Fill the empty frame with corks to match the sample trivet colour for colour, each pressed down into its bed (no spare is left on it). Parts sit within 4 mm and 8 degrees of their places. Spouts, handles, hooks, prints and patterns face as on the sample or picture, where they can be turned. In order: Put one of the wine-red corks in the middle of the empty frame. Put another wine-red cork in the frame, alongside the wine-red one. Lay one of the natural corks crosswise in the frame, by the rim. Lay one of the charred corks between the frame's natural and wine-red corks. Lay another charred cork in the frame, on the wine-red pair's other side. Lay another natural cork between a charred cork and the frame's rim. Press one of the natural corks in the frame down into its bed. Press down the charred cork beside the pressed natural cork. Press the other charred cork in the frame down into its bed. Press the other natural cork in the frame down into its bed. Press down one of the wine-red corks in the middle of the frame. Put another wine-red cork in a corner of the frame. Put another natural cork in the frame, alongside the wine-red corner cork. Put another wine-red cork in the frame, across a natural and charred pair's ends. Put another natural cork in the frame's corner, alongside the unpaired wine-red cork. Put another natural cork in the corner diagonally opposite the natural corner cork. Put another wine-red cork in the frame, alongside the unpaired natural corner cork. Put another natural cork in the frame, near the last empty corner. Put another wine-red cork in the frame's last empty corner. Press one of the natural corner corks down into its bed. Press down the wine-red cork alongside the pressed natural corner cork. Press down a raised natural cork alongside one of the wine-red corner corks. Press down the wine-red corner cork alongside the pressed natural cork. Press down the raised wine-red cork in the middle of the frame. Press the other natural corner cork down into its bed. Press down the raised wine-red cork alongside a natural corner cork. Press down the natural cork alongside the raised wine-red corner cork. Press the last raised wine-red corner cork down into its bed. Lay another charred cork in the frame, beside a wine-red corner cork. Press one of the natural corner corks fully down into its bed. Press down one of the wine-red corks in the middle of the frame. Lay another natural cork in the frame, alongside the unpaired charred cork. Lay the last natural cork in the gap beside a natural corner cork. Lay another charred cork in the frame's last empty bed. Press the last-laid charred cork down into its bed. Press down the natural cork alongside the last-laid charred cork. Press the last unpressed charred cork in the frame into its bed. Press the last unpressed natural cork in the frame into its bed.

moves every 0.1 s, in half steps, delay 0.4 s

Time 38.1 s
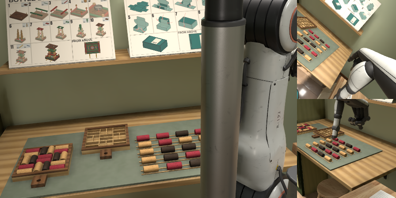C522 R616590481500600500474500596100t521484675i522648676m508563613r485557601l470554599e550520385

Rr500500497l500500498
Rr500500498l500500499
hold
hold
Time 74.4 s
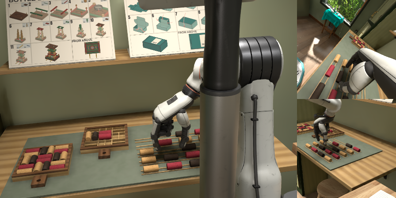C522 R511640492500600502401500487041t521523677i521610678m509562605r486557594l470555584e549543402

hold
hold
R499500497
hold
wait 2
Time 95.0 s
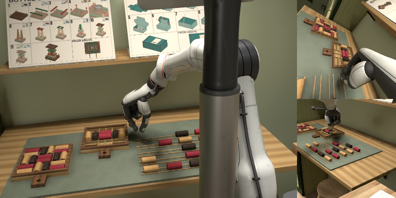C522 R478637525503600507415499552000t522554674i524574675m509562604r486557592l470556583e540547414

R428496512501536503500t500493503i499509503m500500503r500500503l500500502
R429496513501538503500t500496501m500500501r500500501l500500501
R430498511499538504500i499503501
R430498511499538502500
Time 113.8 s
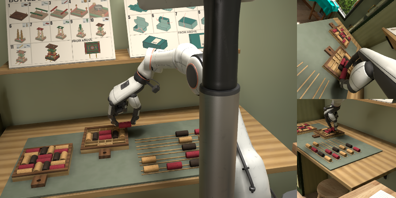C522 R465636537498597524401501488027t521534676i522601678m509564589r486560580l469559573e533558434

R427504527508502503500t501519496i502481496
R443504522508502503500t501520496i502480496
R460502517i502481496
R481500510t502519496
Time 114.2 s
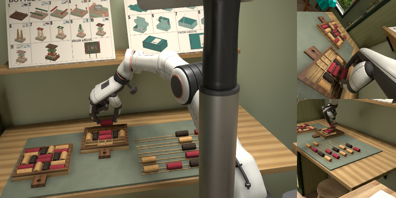C522 R445636545497596529401501489027t521534676i522601678m509564589r485561580l469559573e523567441

R497500503t501517496i502483496
Rt501515497i502485497
Rt501514497i502486497
Rt501513498i502487498
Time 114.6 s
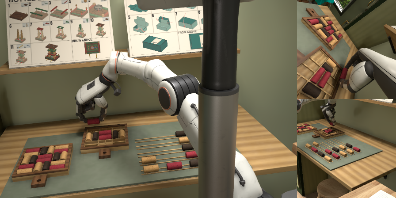C522 R431637550497594533401501490027t521534676i521601678m509564589r485561580l469559573e515577447

R503498499502500501500
hold
Rt501512498i501488498
R503502499t501510498i501489498
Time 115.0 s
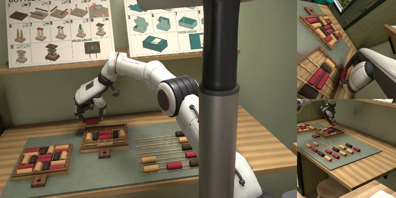C522 R431637551497594533401500490027t521534676i521601678m509564589r485561580l469559573e516576447

R504524499499498502500t501509498i501490498
R504544499i501491498
R502536501t501508498
R498514499t501511498i501490498
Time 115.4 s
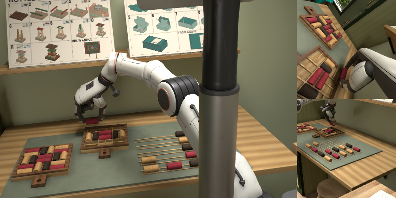C522 R431637551497594534401500490028t521534677i522601678m509564589r485561580l469559573e516576447

R499504497t501516497i502485497
R501504498t501520496i502482496
Ri502481496
R503500499
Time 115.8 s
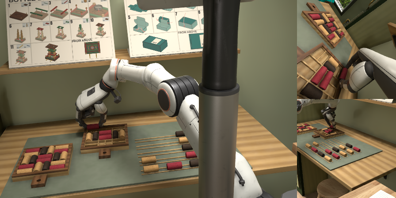C522 R431644551496594534401500489028t521533676i521601678m509564589r485561580l469559573e516577447

Rt501518496i502482496
Rt501517497i502484497
Rt501512498i502488498
R503500499t500504499i500496499
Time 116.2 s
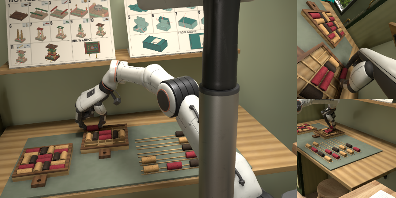C522 R430645551496594534401499489027t521534676i521601678m509564589r485561580l469559573e516577447

R503502499t500499500i500501500
Rt500499500
Rt500499500i500502500
Rt500499499i500503500
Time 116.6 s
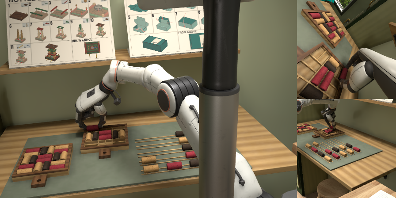C522 R430645551495594534401499489028t521533677i521601678m509564589r485561580l469559573e516577447

R501496498t500494500i500507501m500499502r500499502l500499502
R503474499t501492500i500510501m500499508r500500505l500499504
R508452496t501494500m500497511r500497508l500498504
R526454480498500499500i500501500m500498510r500499504l501498508
R545478457492500499500m500500508r501496506
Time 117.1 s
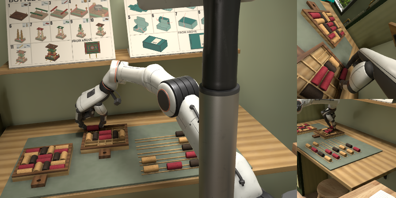C522 R431645551495594534401499489031t520530677i521602677m509564589r485561580l469559573e516577447

R562490441490500498500t500501500r501497505l501501504
R569494432490498498500m500501503r500498505l501500502
R573496428488498498500l501500502
R573498428488500498500m500500501r500501502
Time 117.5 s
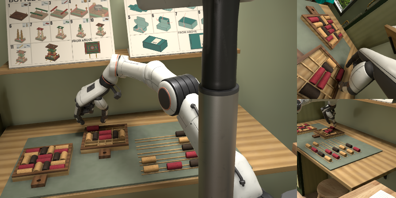C522 R433639549496594533401499489041t521523676i521611678m509561600r485559587l469557578e517574446

R573498428486500497500r500501502l500499501
R573498428487498495500l500499501
R573498428487498495500
R571498428486498497500
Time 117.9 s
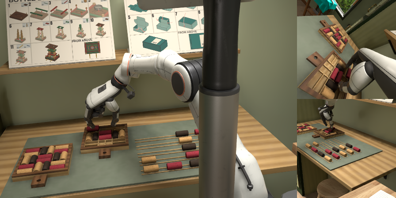C522 R448638533496596526401499488040t521524676i521609678m509562605r486556592l470556583e528558431

R573498428486500497500
R573500428487500495500
R573502428487498495500
R572504430486498497500
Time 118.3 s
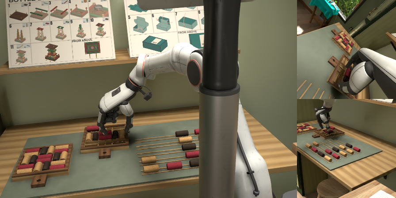C522 R462638519497598520401499488040t521524676i521609678m509562605r486557594l469556585e535551423

R566508435488500498500
R560510441489500496500
R546512455491498497500
R533510467492498497500
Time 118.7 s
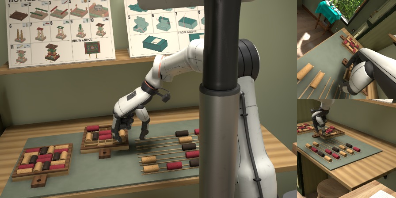C522 R477638504498599512401500487040t521524676i521609678m509562605r486557594l469556585e542546411

R517506483
R505502493
hold
hold
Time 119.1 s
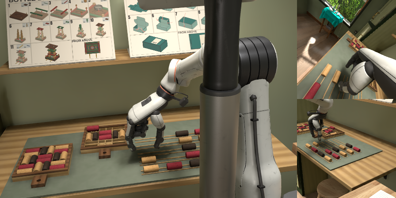C522 R489640491498600506401499487040t521524676i521609678m509562605r486557594l469556585e546543402

hold
R503522499500502500500t500505500i500495500
R500544500
R500540500t500505500i500495500
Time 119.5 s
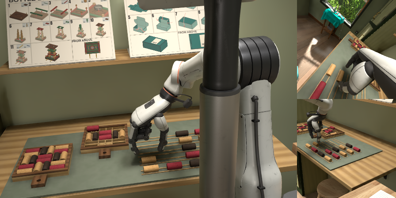C522 R491641489499600504401500486040t521524676i521609678m509562605r486557594l469556585e546543401

R500522500t500504500i500495500
R503510499t500504500i500495500
R501504498500502500500
Rt501508499i501490498m500500499r500500498l501500499
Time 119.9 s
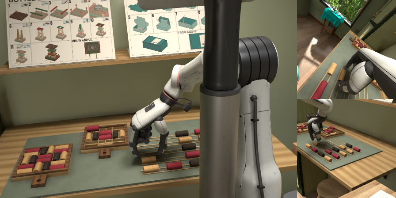C522 R491646489500600503401500487035t521527676i521606678m509562605r486557594l469556585e546543403

R501494498t502520496i503479495m500500496r500500496l501500496
R503478499t503529493i504471492m500500495r500500496
R499458502t502527493i503475493m500500495r500500496l501501496
R484446514502500501500t502525494i503476494m500500495r500500496l501501496
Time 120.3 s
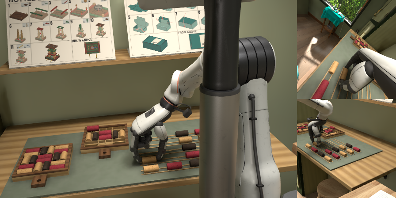C522 R491649489500600503401500488029t521531676i521602678m509562605r486557594l469556585e546544404

R468444529506500500500t501522495i502478495m500500496r500500496
R446460549506500500500t501520496i502480496m500500496r500501496l500501497
R430476564508500501500t501518496i501482496m500500496r500501496l500501497
R421492571508500501500t501516497i502484497m500500496r500501496l500501497
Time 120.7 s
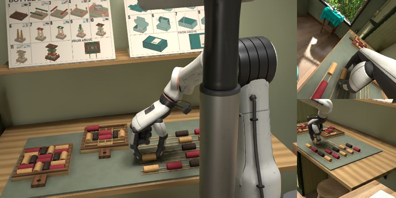C522 R491645489499600503401500488026t522533676i522599678m509562600r486557590l470556581e546543402

R419496571509500503500t501512498i502487498m500500496r499501496l500501497
R421500571509500503500t501510498i502490498m500501496l500501497
R422500574509500503500t501508499i501491498r499502498l500501498
R420500573511502504500t500506499i500493498m500502498l500501499
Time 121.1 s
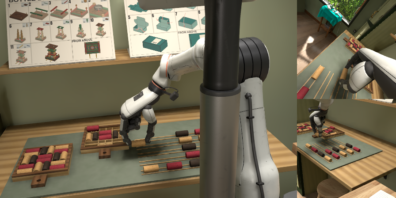C522 R480636500500600508401501488027t521533676i521600678m509562595r486557585l470557576e543545408

R418500573511502504500m500501500r500502499
R421500571511500504500t501509499i501492499r500502499
R423500572511500504500t501513498i502488498
R429502568511502504500t501515497i502486497
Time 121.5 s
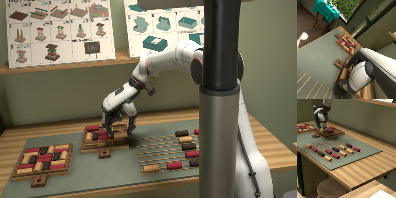C522 R462636516500599512401501488028t522532676i522600678m509563590r486558581l469559573e534552423

R436504560509502503500t501513497i501487497
R449504547509500503500t501511498i501488498m500500499
R464504534i501489498
R482500519505500504500
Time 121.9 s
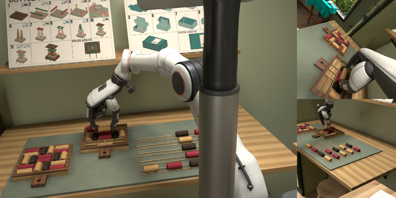C522 R445636532499598518401501488029t522532677i522600678m509564590r486561580l469560572e524563437

hold
hold
hold
R503500499502500501500t500510498i501489498
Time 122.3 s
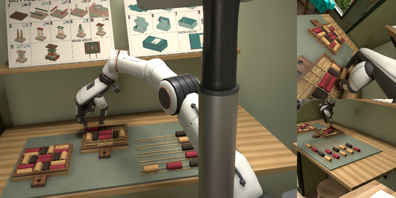C522 R432637544499597523401501489028t522532676i521600678m509564589r486561580l469560572e516577447

Ri501490498
R503498499
R503502499
R503524499
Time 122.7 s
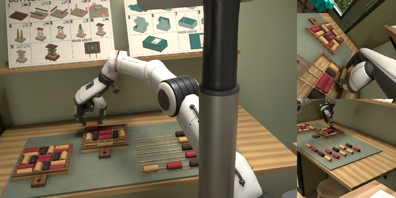C522 R432637544497597524401500489028t522532676i521600678m509564589r486561580l469560572e516576447

R501544498500502500500t501511498i502489498
R497536497
R495514496
R497504497t501512498i501488498
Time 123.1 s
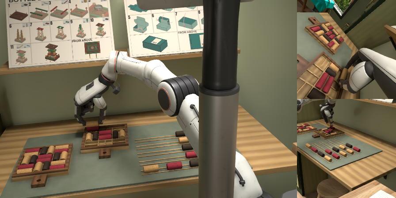C522 R432638544497597524401500489028t521532676i521600678m509564589r486561580l469560572e516576447

R501504498
R503502499
hold
hold
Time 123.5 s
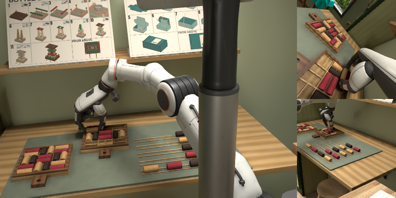C522 R431645544498597524401500490028t521532676i522600678m509564589r486561580l469560572e515576447

R503504499t500506499i500495499
Rt500501500i500499500
Rt500499500i500501500
Rt500499500i500502500
Rt500499500i500503500
R504500499t500498500i500504501
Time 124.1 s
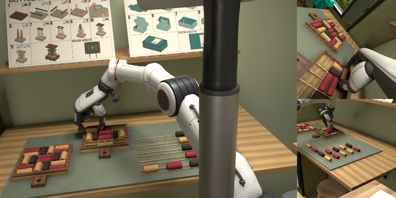C522 R431645544497597524401500490029t521532676i521600678m509564589r486561580l469560572e516576447

R506476502t500494500i500510501m500499506r500500504l501497503
R511454500t500494500i500511500m500499508r500499506l500498504
R530456481498498499500t500496500i500506500m500499508r500495507l501497508
R555476458494498500500t500499500i500501500m500500509r500497508l500499505
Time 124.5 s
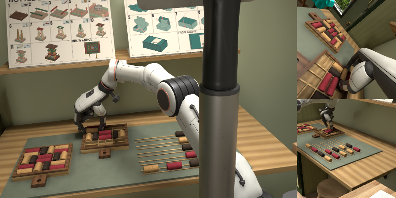C522 R431645544497597524401500490032t521529677i521600678m509564589r486561580l469560572e516576447

R574490442492500499500i500498500m500500508r500501505
R583494434492500499500m500499506r500501505l501500502
R587496431492498499500m500499503l501500502
R588498434491498497500l501500502
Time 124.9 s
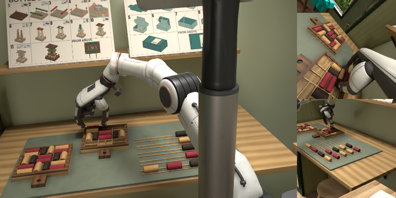C522 R435638542497597523401500489042t521523677i521611678m509563597r486557587l469556579e517574445

R586498433491498497500r500499502l500500503
R587498431491498497500
R587498431491500497500
R587498431491500497500
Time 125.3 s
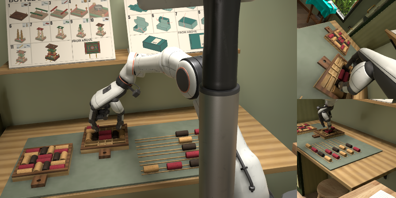C522 R452638527497598519401499488041t521523677i521609678m509562605r486558592l470556582e528559433

R588498432489498496500
R588498432489498496500
R586500433491498497500
R587500431490498498500
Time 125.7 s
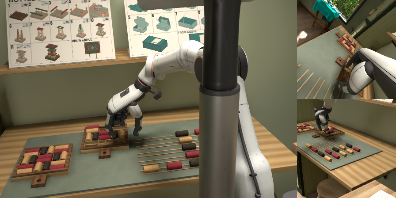C522 R471638513498599514401499488041t521523677i521609678m509561605r486557594l469556584e537550420

R587500431488498498500
R584502433489498496500
R577508439491500495500
R570512447491500497500
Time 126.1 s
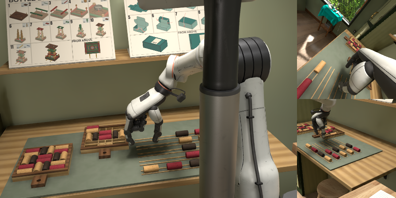C522 R489638498498600509401499487041t521523677i521609678m509561605r486557594l469556584e545544407

R555512458491498497500
R541512470
R521506482
hold
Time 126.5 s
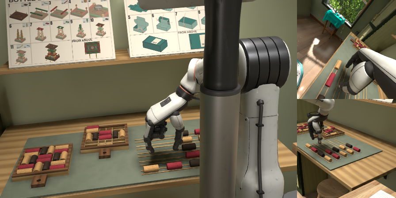C522 R508639482498600503401499486041t521523677i521609678m509561605r486557594l469556584e549542393

hold
hold
hold
hold
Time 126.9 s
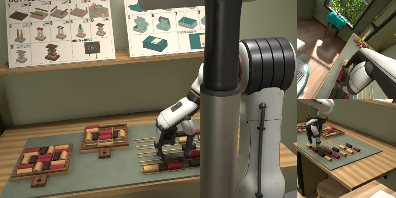C522 R513641478499600501401499486041t521523677i521609678m509561605r486557594l469556584e550542390

R500500500
hold
R500500500
hold
hold
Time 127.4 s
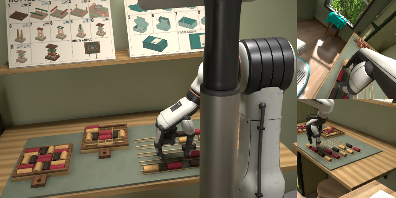C522 R513641478500600500401500485041t521523677i521609678m509561605r486557594l469556584e550542391

R501524498t500506500i500495500
R500544500
R502540501t500506500i500495500
R502522501t500505500i500495500
R501510498t501500500i500499500
R501504498t501510498i501490498m500500499r500500498l501500499
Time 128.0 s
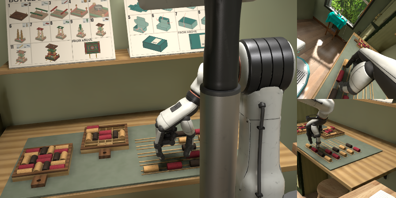C522 R513643478500600500401500485039t521524677i521608678m509561605r486557594l469556584e550542392

Rt502521495i503478495m500500496r500500496l501500496
R501496498t502532492i504469492m500500495r500500496
R501478498t502530492m500500495r500500496l501501496
R497458501t502529493i503472493m500500495r500500496l501501497
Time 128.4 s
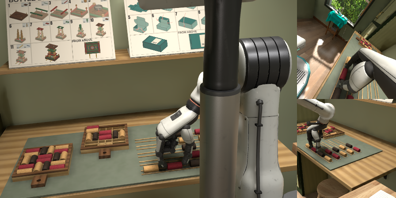C522 R513649478500600500401500485030t521531677i521603678m509561605r486557594l469556584e550542395

R483446511t502525494i502476494m500500496r500500496l501501497
R462446522t502521495i502479495m500500496r500501496l500501497
R436460536t502517496i502483496m500500496r500501496l500501497
R417476547t501514497i502487497m500500496r499501496l500501497
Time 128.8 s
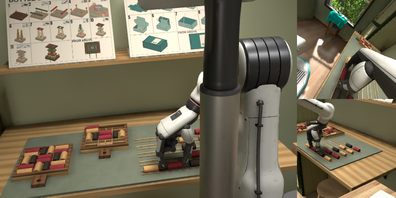C522 R513646478500600500401500485026t521533676i522600678m509562599r486557589l470557580e550542393

R409490552500502500500t501511498i502489498m500500496r499501496l500501497
R406498553t501510498i501490498m500501497l500501497
R406500553501502503500r500502498l500501498
R406500553t501511498m500502498
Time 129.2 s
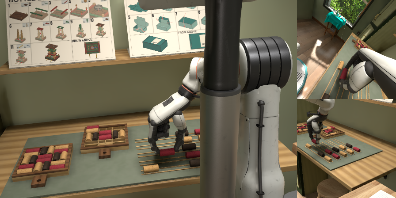C522 R505637483500600500401500485026t521533676i521600678m509562594r486557585l470558576e549542395

R406500553503502503500t501512498i502489498r500502499
R406500553t501513498i502488498r499502499
R406498553503502503500
R406498553i501487497
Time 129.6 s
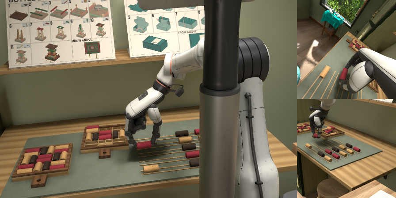C522 R485636495502600499401502486028t522532676i521600678m509562590r486558581l469559573e543545409

R406500553502502505500
R411502553
R416502550503504503500t501512498i501489498
R424504545
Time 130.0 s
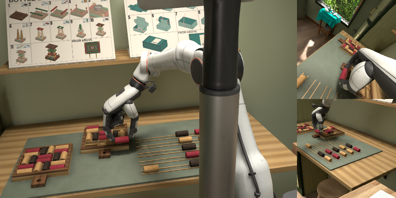C522 R464636507502600498401502487028t522532676i522600678m509564589r486561580l469560572e534552423

R441504534
R460504524
R480500514
Rt501511498i502490498
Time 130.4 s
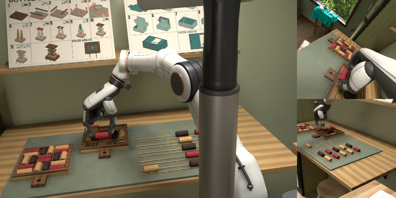C522 R442636520501600498401501489028t522532676i521600678m509564589r485561580l469560572e520567440

hold
Ri501490498
Rt501512498i501489498
R503498499502500501500t501513498i501488498
